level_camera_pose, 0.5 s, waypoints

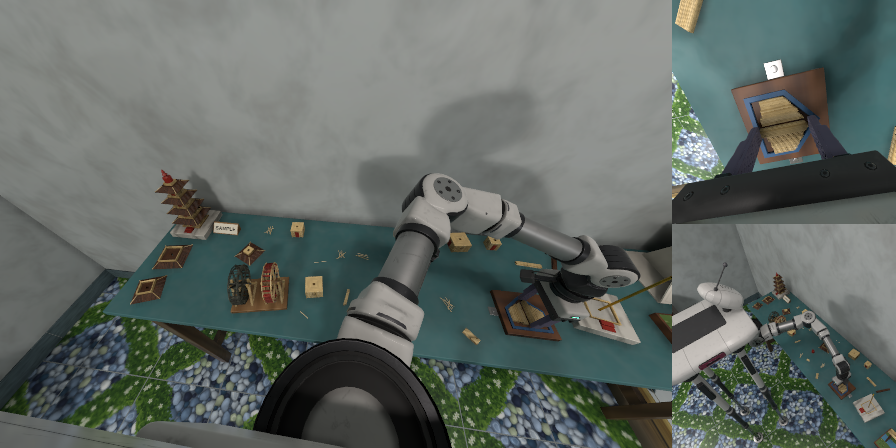R 519 597 233, -1 100 1, 12 -1 99, 65. Base. Camera 638, 0 74 67, 100 0 0
R630649308499600501512499599065 B500500500

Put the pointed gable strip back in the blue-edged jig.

R630650308499600501512499599061
